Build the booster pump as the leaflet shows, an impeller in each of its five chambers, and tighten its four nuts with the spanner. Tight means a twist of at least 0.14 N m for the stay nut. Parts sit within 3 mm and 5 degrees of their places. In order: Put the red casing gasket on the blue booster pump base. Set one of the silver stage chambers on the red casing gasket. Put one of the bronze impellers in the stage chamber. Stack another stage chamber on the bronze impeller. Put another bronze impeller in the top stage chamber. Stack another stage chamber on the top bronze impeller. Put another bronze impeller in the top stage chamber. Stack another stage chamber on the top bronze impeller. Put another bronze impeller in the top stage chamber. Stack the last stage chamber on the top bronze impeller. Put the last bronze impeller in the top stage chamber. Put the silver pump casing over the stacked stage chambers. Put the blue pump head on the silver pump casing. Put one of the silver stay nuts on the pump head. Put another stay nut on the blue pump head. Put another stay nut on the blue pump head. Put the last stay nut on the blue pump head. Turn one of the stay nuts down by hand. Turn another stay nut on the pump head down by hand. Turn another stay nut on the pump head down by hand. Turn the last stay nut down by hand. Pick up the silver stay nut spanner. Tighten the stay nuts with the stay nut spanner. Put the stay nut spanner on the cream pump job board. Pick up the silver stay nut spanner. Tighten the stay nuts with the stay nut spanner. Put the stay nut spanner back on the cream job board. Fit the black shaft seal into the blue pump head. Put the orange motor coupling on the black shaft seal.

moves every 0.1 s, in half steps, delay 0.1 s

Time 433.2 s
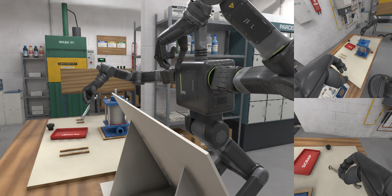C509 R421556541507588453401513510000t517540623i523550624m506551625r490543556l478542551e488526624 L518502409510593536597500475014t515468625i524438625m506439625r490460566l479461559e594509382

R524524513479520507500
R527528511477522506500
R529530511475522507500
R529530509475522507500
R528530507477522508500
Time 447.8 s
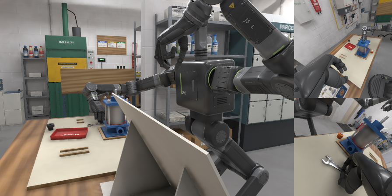C509 R440585536506599492563490423001t518534605i518558608m506544567r490540559l479539553e478543604 L519501409510593536597500475014t515468625i524438625m506439625r490460566l479461559e594509382

R503490501
R503484501m500501499r499501499l500501499
R501478502e497486503
R501476502
R501474502
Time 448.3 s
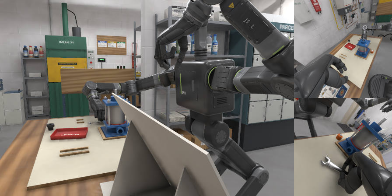C509 R440583536506599492563490423002t518534606i518557608m506544564r490541557l478541552e477541604 L518501409510593536597500475014t515468625i524438625m506439625r490460566l479461559e594509382

R503474501
R502476499
R503480501
R501486502
hold
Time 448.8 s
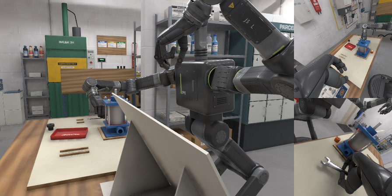C509 R440578536506599492563490423002t518534606i518557608m506544564r490541557l478541552e477539605 L518502409510593536597500475014t515468625i524438625m506439625r490460566l479461559e594509382

hold
hold
R503494501
R503488501
R501480502500502500500
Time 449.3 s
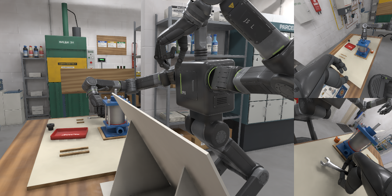C509 R440577536507599492563490423002t517534606i518557608m506544564r490541557l478541552e477539605 L518502409510593536597500475014t515468625i524438625m506439625r490460566l479461559e594509382

R501478502500506500500
R501478502502514499500t501503498r500501500
R500480500501524497500
R500478500501532497500
R499478498501536497500
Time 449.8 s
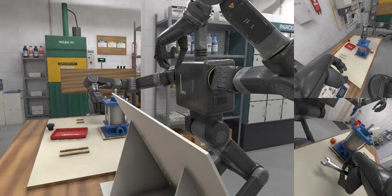C509 R440572536507599492554490416002t518534606i518557608m506544564r490542557l478541552e477537607 L518502409510593536597500475014t515468625i524438625m506439625r490460566l479461559e594509382

R497478499503538497500
R497482497503540497500
R494484496503540497500e513486525
R492486494501540497500
R490490495501538496500
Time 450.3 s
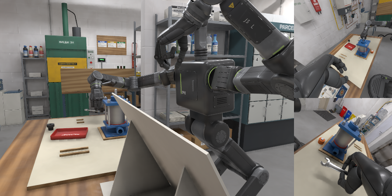C509 R438568534507600493520491402002t518534606i518557608m506544564r490542557l478541552e481535614 L518501409510593536597500475014t515468625i524438625m506439625r490460566l479461559e594509382

R489494493501540496500
R489498493501540496500
R491500493501540497500
R491502493501540496500
R491506493501540496500
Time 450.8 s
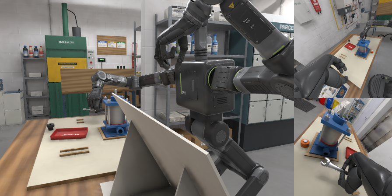C509 R436568533508599491490492401002t518534606i518557608m506544564r490542557l478541552e483534617 L518502409510593536597500475014t515468625i524438625m506439625r490460566l479461559e594509382

R492508494501540496500
R492510496501540496500
R492510496499540496500
R494510496499538496500
R494512496499540496500t500503497i501498499e505492509
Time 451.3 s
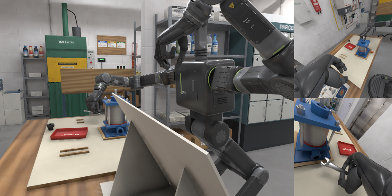C509 R434570531508599489457493410002t518534606i518557608m506544564r490542557l478541552e485534619 L518501409510593536597500475014t515468625i524438625m506439625r490460566l479461559e594509382

R495514498499540496500
R495516498499540496500
R497518499499538496500
R501522496499536496500
R504526494499530496500
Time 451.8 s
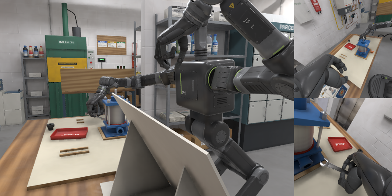C509 R432575530507599485428495431002t518535605i519558609m506544564r490542557l478541552e487534621 L518501409510593536597500475014t515468625i524438625m506439625r490460566l479461559e594509382

R512532487499518498500
R517536481500508500500
R517530481
R514522486
R508510493
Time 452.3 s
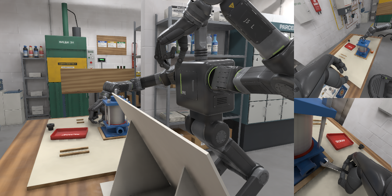C509 R435582526507598484422495437002t518535605i519558609m506544564r490542557l478541552e486537620 L518502409510593536597500475014t515468625i524438625m506439625r490460566l479461559e594509382

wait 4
Rt500501499i500497499
Rt500501500i500499500
Rt500499500i500501500
Rt500498500i500502500
Rt500497500i500503500
R501500502t500497500i500503500
Rt500496501i499505500m500500502r500499502l500500501
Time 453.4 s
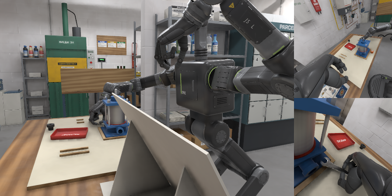C509 R436583525507599484422495437005t518533605i519560609m506544564r490542557l478541552e486538619 L518502409510593536597500475014t515468625i524438625m506439625r490460566l479461559e594509382

Rt500498501m500499505r500498503l500499504
Ri499502499m500499507r500497504
Rm500499507r500498504
Rm500500505r500500502l500500502
Rr500500502
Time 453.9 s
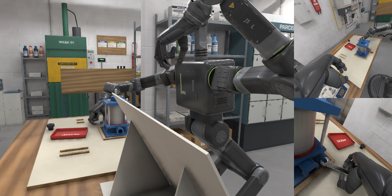C509 R436584525507598484422495437009t518530606i518565608m506543571r490539562l478540556e486538619 L518501409510593536597500475014t515468625i524438625m506439625r490460566l479461559e594509382

Rr500500502l501500502
Rm500500501
Rr500500502
Rl500499501
R502492499r500501501
R502482499501500502500r500501501
R506468498505500507500l501500501
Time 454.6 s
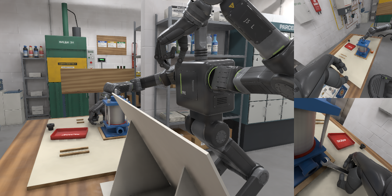C509 R436583525507599484422495437009t518530606i518565608m506543574r490539565l478539559e486538619 L518501409510593536597500475014t515468625i524438625m506439625r490460566l479461559e594509382

R511458496509500514500
R513454493509500514500
R511458494508498510500
R506472498504498505500
hold
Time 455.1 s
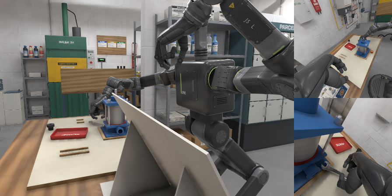C509 R437574524499599489423492437009t518530606i518565608m506543574r490540566l479539560e485535619 L519501409510593536597500475014t515468625i524438625m506439625r490460566l479461559e594509382

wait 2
Rt500499501i500500501
Rt500495506i499506508m499501506
Rt500484515i499519516m499505524
Rt499469517i501532515m498529545
Rt500466511i504533508m500552543
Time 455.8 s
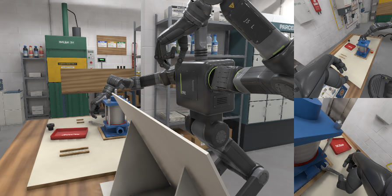C509 R438573524498599490423492436019t518524613i517572617m506543582r490540566l479539560e485535619 L518501409510593536597500475014t515468625i524438625m506439625r490460566l479461559e594509382

Rt498474502i505518501m500552526
Rt498487498i505506500m503536507
Ri504503500m501518500
Rm501508499
hold
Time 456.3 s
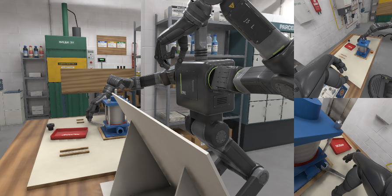C509 R438573524498599490423492436096t516488623i523604625m506603626r490540566l479539560e485535619 L518501409510593536597500475014t515468625i524438625m506439625r490460566l479461559e594509382

Rt500508502i500495501m500497500
Rt500514502i500489501m500491500
Rt500516501i500489500m500488500
Rt500512500i500493499m500488500
Rt500509499i500493499m500488500
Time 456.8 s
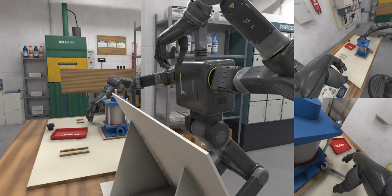C509 R438573524498599490423492436080t515500625i524594626m506598625r490540566l479539560e485535619 L518501409510593536597500475014t515468625i524438625m506439625r490460566l479461559e594509382

Rt500511500i500488500m500488500
Rt500514500i500488500m500488500
Rt500512500i500488500m500488500
Rt500510500i500488500m500488500
Rt500509500i500488500m500488500
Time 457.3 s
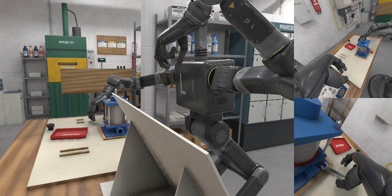C509 R438573524498599490423492436046t515518625i524579625m506579625r490540566l479539560e485535619 L518501409510593536597500475014t515468625i524438625m506439625r490460566l479461559e594509382

Rt500501500i500499500m500499500
Rt500506499i500497499m500497499r500500497l500500498
Rt500502500i500497500m500496500r501500500l500499500
Rt500502500i500497500m500497500r500501500l500499500
Rt500505499i500496500m500497499r500501499l500500499
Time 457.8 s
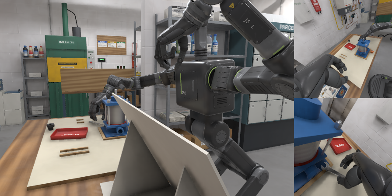C509 R438573524498599490423492436028t515527624i524569625m506569625r490540565l479539559e485535619 L518501409510593536597500475014t515468625i524438625m506439625r490460566l479461559e594509382

Rt499500500i500499500m500499500r499500501l500501500
Rt500504499i500498499m500498499r500499500l500501500
Rt500498501i500499500m500499501r500499501l500500501
Rt500502500i500498500m500499500
Rt500505499i500497500m500498500r500500497l500500498
Rt500499500i500501500m501500500r500500501l500500501
Rm500501500r500500501
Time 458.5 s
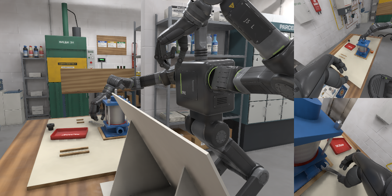C509 R438573524498599490423492436018t515531624i524564625m506565625r490540564l478539558e485535619 L518501409510593536597500475014t515468625i524438625m506439625r490460566l479461559e594509382

R500502500
R497508499501496502500
R497518499501492502500l501500500
R497524499500492500500
R500526500500494500500
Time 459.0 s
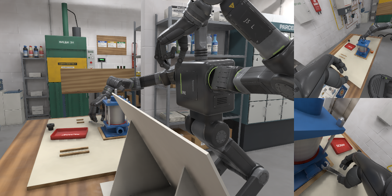C509 R437575524497600490426492434024t515528624i524566625m506567625r490540566l479539560e485535618 L518502409510593536597500475014t515468625i524438625m506439625r490460566l479461559e594509382

R500524500
R500518500500498500500
R500514500
R501510502
hold
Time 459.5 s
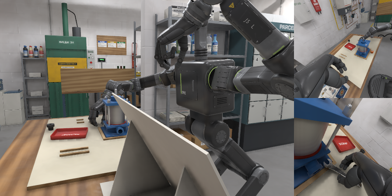C509 R437580524498599490427492432024t515527624i524566625m506567625r490540566l479539560e485537618 L518501409510593536597500475014t515468625i524438625m506439625r490460566l479461559e594509382

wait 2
R503500501
R503498501
R504498501t500498501
hold
R503500503
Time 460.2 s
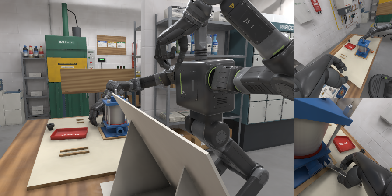C509 R437580524498600490427492432023t515528624i524566625m506567625r490540566l479539560e485537618 L518502409510593536597500475014t515468625i524438625m506439625r490460566l479461559e594509382

R503502503
Rt501498500
hold
Rt501497500
R500502500
Rt501496501
Rt500503500i500496500m500496500
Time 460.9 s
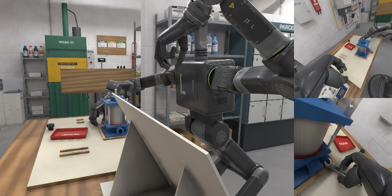C509 R438580524498600490427492432024t515528624i524566625m506567625r490540566l479539560e486537619 L519501409510593536597500475014t515468625i524438625m506439625r490460566l479461559e594509382

hold
Rt500504500i500496500m500496500
Rt500504500i500496500m500496500
Rt500504500i500496500m500496500
Rt500504500i500496500m500496500
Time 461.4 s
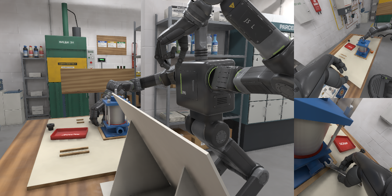C509 R438580524498600490427492432016t515531624i524561625m506561625r490540566l479539560e486537618 L519501409510593536597500475014t515468625i524438625m506439625r490460566l479461559e594509382

Rt500505500i500495500m500495500
Rt500501500i500495500m500495500
Rt500503499i500499499m500499499
Rt501508497i499498498m500498498r500501498l500500498
Rt501512496i499497498m500497497r500500497l500500497
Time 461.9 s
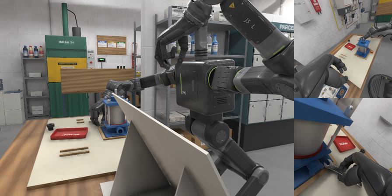C509 R438580524498600490427492432011t515531625i524558625m506558625r490540566l479539560e485537618 L519501409510593536597500475014t515468625i524438625m506439625r490460566l479461559e594509382

R501502502m500497498l501500497
Rr500500497l501500497
Rt501509498m500496499r500500497
Rr500500497l500500498
Rr500500497l500500498
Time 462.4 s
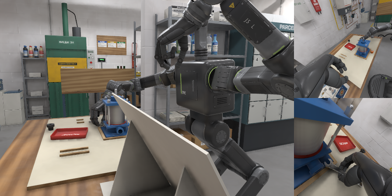C509 R438580524498600490427492432010t515534624i524558625m506559625r490540561l479539556e486537618 L519501409510593536597500475014t515468625i524438625m506439625r490460566l479461559e594509382

hold
Rr500501497l500501498
R500498500
R501494502
R499490503m499495498r499501499l500501498
R495484504e499486503
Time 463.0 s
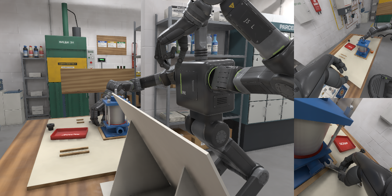C509 R438580524498600491427492432010t515534624i524559625m507559625r491541558l479540553e486537618 L518502409510593536597500475014t515468625i524438625m506439625r490460566l479461559e594509382

R494478506
R491472512r500501499l500501499
R490468514
R488466515
R488466515
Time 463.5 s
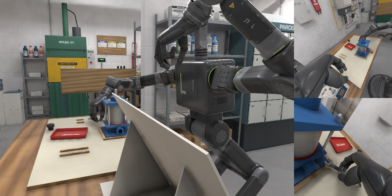C509 R436574526498600490427492432010t515534624i524559625m506558625r490542556l478542551e486534619 L518501409510593536597500475014t515468625i524438625m506439625r490460566l479461559e594509382

R488468513
R493478509
hold
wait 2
R500498500
R495498498 B497500500
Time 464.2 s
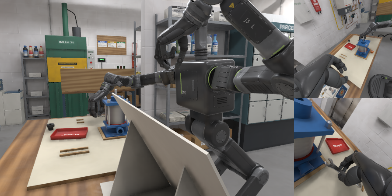C509 R434570528498600490427492432010t515534624i524559625m506558625r490542556l478542551e486532620 L518501409510593536597500475014t515468625i524438625m506439625r490460566l479461559e594509382

R490498495 B494500499
R487498494 B492500499
R483496493 B490500499
R475498490 B487500499
R473498489 B486500499
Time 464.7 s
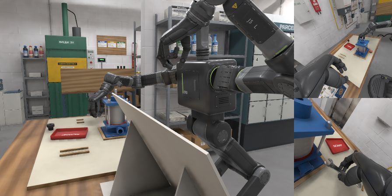C509 R434570528498600490427492432010t515534624i524559625m506558625r490542556l478542551e487533619 L521501411510593536597500474014t515468625i524438625m506439625r490460566l479461559e597509383

R473498489 B485500499
R470498487 B485500498
R470498487 B485500498
R473496489 B487500499
R475498490 B488500499
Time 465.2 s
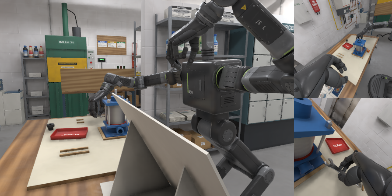C509 R434570528498600490427492432010t515534624i524559625m506558625r490542556l478542551e491534617 L528501414510593536597500474014t515468625i524438625m506439625r490460566l479461559e603509385

R480498492 B490500499
R485498495500498500500 B492500499
R490498495 B495500500
R493498498t500509498r500501499
hold
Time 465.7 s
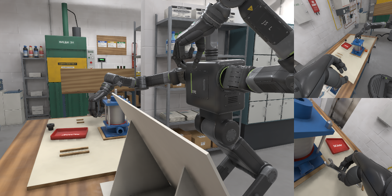C509 R434570528498600490427492432010t515534624i524559625m506558625r490542556l478542551e494534615 L533501415510593536596500474014t515468625i524438625m506439625r490460566l479461559e608509387

hold
hold
hold
hold
R503492501
R501486502
